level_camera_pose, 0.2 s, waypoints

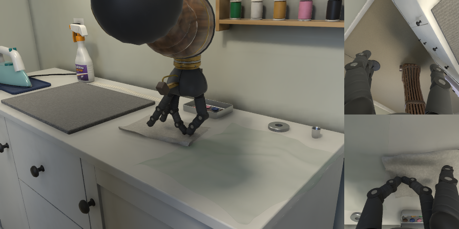R 24 293 708, -2 100 1, -82 -3 56, 0, tips 0 -9 144, 23 90 139, 0 6 147, -23 86 141. L -694 84 864, 0 100 0, 100 0 3, 126, tips 0 76 145, 23 -74 147, 0 -74 147, -23 -74 147. Camera 314, -1 34 94, 100 4 0
R506573427498600501418497556000t500500500i500500500m500500500r500500500 L326521466500600500600500503126t500500500i500500500m500500500r500500500

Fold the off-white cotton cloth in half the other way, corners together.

R506571427500600500417500557027t500485501i500507495m500516500r500515489
